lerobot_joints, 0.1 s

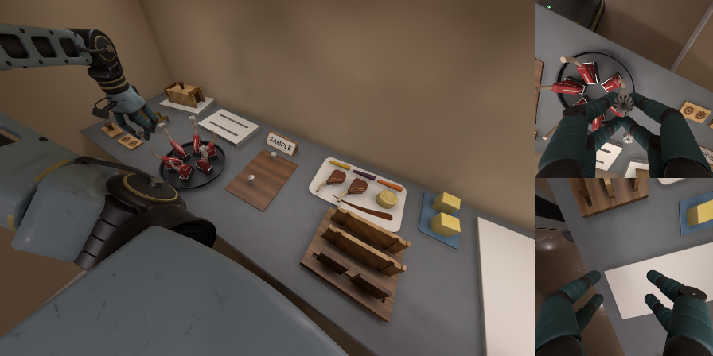R joints 119 74 -100 120 106 -102 55, 385 -294 219, 0 0 -100, 99 -14 0, 59, tips 19 -38 131, 19 38 131, -19 37 131, -19 -37 131. L joints 37 135 -63 96 -56 73 86, 202 639 181, 0 0 -100, -52 85 0, 10, tips 19 13 131, 19 -13 131, -19 -8 131, -19 4 131. Torso joints 715. Base. Head 41 52. Camera 108 51 529, 47 41 -78, 66 -75 0
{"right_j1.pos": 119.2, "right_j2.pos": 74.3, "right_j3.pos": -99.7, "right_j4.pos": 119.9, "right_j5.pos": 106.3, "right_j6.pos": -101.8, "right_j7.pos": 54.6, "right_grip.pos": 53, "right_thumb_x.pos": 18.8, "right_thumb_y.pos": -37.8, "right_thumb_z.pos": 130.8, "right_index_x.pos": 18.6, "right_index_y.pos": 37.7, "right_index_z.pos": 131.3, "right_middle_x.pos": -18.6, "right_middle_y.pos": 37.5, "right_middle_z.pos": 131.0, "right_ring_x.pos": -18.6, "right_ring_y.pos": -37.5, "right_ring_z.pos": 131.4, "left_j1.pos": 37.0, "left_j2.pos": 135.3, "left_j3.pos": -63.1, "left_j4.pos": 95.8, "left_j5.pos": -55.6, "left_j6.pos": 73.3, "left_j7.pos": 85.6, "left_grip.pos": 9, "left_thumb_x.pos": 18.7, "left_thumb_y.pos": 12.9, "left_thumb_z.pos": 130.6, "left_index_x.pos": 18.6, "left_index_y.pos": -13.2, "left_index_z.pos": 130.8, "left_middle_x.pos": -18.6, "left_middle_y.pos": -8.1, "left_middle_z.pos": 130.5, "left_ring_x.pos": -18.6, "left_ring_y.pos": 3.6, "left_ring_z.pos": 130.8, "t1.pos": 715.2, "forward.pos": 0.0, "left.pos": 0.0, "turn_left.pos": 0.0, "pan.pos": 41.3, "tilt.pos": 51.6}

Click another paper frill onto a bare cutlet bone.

{"right_j1.pos": 119.2, "right_j2.pos": 74.3, "right_j3.pos": -99.7, "right_j4.pos": 119.9, "right_j5.pos": 106.3, "right_j6.pos": -101.8, "right_j7.pos": 54.7, "right_grip.pos": 53, "right_thumb_x.pos": 18.8, "right_thumb_y.pos": -38.0, "right_thumb_z.pos": 130.8, "right_index_x.pos": 18.6, "right_index_y.pos": 38.0, "right_index_z.pos": 131.3, "right_middle_x.pos": -18.6, "right_middle_y.pos": 38.1, "right_middle_z.pos": 131.0, "right_ring_x.pos": -18.6, "right_ring_y.pos": -38.2, "right_ring_z.pos": 131.3, "left_j1.pos": 37.2, "left_j2.pos": 135.3, "left_j3.pos": -63.9, "left_j4.pos": 96.6, "left_j5.pos": -55.8, "left_j6.pos": 72.3, "left_j7.pos": 85.8, "left_grip.pos": 0, "left_thumb_x.pos": 18.7, "left_thumb_y.pos": 7.7, "left_thumb_z.pos": 128.7, "left_index_x.pos": 18.6, "left_index_y.pos": -4.1, "left_index_z.pos": 127.6, "left_middle_x.pos": -18.6, "left_middle_y.pos": 0.8, "left_middle_z.pos": 126.4, "left_ring_x.pos": -18.6, "left_ring_y.pos": -6.6, "left_ring_z.pos": 125.7, "t1.pos": 715.1, "forward.pos": 0.0, "left.pos": 0.0, "turn_left.pos": 0.0, "pan.pos": 41.2, "tilt.pos": 51.6}
